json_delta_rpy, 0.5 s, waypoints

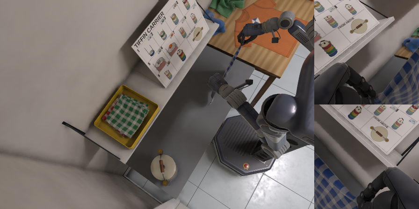R 365 -221 336, 20 16 -97, 90 35 25, 0, tips 17 41 125, 25 46 124, 8 53 125, -10 43 56, -22 42 51. L 364 62 337, 17 -23 -96, -89 37 -25, 0, tips 14 -40 125, 24 -50 126, 6 -52 126, -10 -43 56, -22 -41 51. Base. Camera 205 588 1484, 29 -21 -93, -82 -56 -13

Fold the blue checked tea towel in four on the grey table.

{"right": {"position": {"x": -69.7, "y": 0.5, "z": -10.6}, "rotation": {"roll": -2.7, "pitch": 6.3, "yaw": 8.8}, "thumb": {"thumb_x": 0.4, "thumb_y": 23.6, "thumb_z": -9.9}, "index": {"index_x": -4.8, "index_y": -9.5, "index_z": -4.8}, "middle": {"middle_x": -2.3, "middle_y": -11.2, "middle_z": -5.9}, "ring": {"ring_x": -0.2, "ring_y": 0.3, "ring_z": -0.1}, "little": {"little_x": 0.4, "little_y": 0.0, "little_z": -0.1}}, "left": {"position": {"x": -69.1, "y": 0.7, "z": -11.3}, "rotation": {"roll": 3.0, "pitch": 5.9, "yaw": -5.6}, "thumb": {"thumb_x": 3.0, "thumb_y": -26.0, "thumb_z": -10.7}, "index": {"index_x": -3.7, "index_y": 11.5, "index_z": -4.9}, "middle": {"middle_x": -1.3, "middle_y": 13.3, "middle_z": -7.1}, "ring": {"ring_x": -0.4, "ring_y": 0.4, "ring_z": 0.1}, "little": {"little_x": 0.4, "little_y": 0.0, "little_z": -0.1}}, "base": {"forward": 0.0, "left": -0.1, "turn_left": 0.0}}
